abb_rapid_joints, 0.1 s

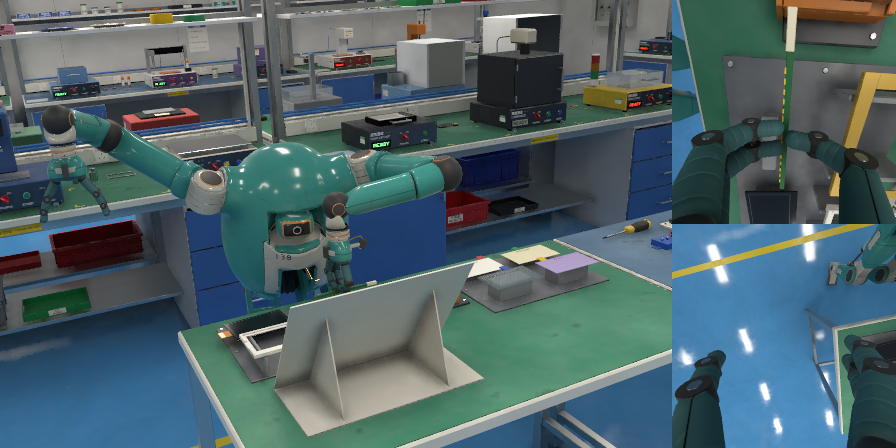R joints 89 146 -56 98 -57 106 77, 222 -575 323, 1 0 -100, 0 100 0, 126, tips 0 -75 146, 12 74 147, -12 74 147. L joints 114 53 -82 124 -86 81 105, 378 59 68, 0 0 -100, 99 17 0, 1, tips 0 10 130, 12 -8 131, -12 -8 131. Torso joints 404. Base. Camera 1967 -358 824, -91 24 -33, 27 96 -5
T_ROB_R: MoveAbsJ [89.0,146.1,-55.9,98.4,-56.8,105.6,76.6], vmax, fine, tool0;
T_ROB_R: g_MoveTo 126.1;
T_ROB_R: Set_thumb [0.0,-74.9,145.6];
T_ROB_R: Set_index [11.5,73.7,146.7];
T_ROB_R: Set_middle [-11.5,73.7,146.7];
T_ROB_L: MoveAbsJ [114.4,52.7,-82.4,123.7,-85.9,80.5,105.4], vmax, fine, tool0;
T_ROB_L: g_MoveTo 1.2;
T_ROB_L: Set_thumb [0.0,10.2,129.7];
T_ROB_L: Set_index [11.5,-8.1,131.0];
T_ROB_L: Set_middle [-11.5,-8.1,130.9];
Set_torso [403.7];
Set_base [0.0,0.0,0.0];

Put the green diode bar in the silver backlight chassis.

T_ROB_R: MoveAbsJ [89.0,146.2,-55.9,98.3,-56.8,105.6,76.6], vmax, fine, tool0;
T_ROB_R: Set_index [11.5,73.6,146.8];
T_ROB_R: Set_middle [-11.5,73.6,146.8];
T_ROB_L: MoveAbsJ [113.9,62.2,-82.8,125.8,-84.2,80.3,97.9], vmax, fine, tool0;
T_ROB_L: g_MoveTo 0.0;
T_ROB_L: Set_thumb [0.0,6.6,127.9];
T_ROB_L: Set_index [11.5,-5.9,129.9];
T_ROB_L: Set_middle [-11.5,-5.9,129.9];
Set_base [-0.1,0.1,0.0];
